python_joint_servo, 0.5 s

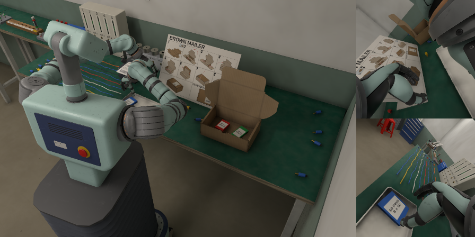R joints 62 12 -46 85 74 -84 24, 486 110 82, 0 0 -100, 40 92 0, 59, tips 13 3 105, 18 75 105, 3 76 105. L joints 81 36 -65 65 123 -70 -23, 592 36 126, 0 0 -100, -17 99 0, 34, tips 13 -16 105, 17 -63 105, 3 -62 105. Torso joints 236. Base. Camera -521 -611 1037, 66 29 -70, 36 -93 -5
right.servo_j([1.077, 0.211, -0.805, 1.484, 1.291, -1.469, 0.411])
right.gripper.move(0.059)
right.move_thumb(0.013, 0.003, 0.105)
right.move_index(0.018, 0.075, 0.105)
right.move_middle(0.003, 0.076, 0.105)
left.servo_j([1.421, 0.625, -1.134, 1.139, 2.151, -1.226, -0.408])
left.gripper.move(0.034)
left.move_thumb(0.013, -0.016, 0.105)
left.move_index(0.017, -0.063, 0.105)
left.move_middle(0.003, -0.062, 0.105)
torso.move(0.236)
base.move(0.000, 0.000, 0.000)

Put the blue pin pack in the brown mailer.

right.servo_j([1.065, 0.213, -0.835, 1.462, 1.264, -1.409, 0.384])
right.gripper.move(0.063)
right.move_thumb(0.013, 0.001, 0.105)
right.move_index(0.018, 0.077, 0.105)
right.move_middle(0.003, 0.078, 0.105)
left.servo_j([1.420, 0.623, -1.133, 1.137, 2.151, -1.226, -0.410])
left.gripper.move(0.035)
left.move_thumb(0.013, -0.015, 0.104)
